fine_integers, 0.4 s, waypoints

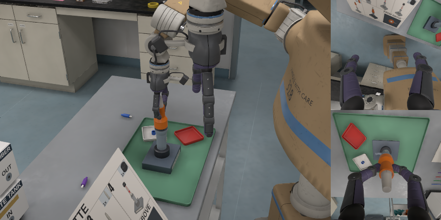R 426 -252 199, 0 1 -100, 36 93 1, 22, tips 0 -19 145, 0 20 146. L 369 176 481, 0 0 -100, 0 -100 0, 126, tips 0 75 146, 0 -74 147. Base. Camera 471 767 848, -5 -85 -53, -100 7 -2
42564,-25183,19900,-5755,-30844,-108,2198,0,-1868,14482,0,1991,14575,36914,17626,48133,-31405,-1,48,12610,0,7455,14602,0,-7407,14654,0,0,0

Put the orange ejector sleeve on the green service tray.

42564,-25183,21100,-5740,-30887,-66,757,0,-392,13986,0,-498,13583,36924,17624,48132,-31416,-4,28,12610,0,7455,14602,0,-7408,14654,46,55,2
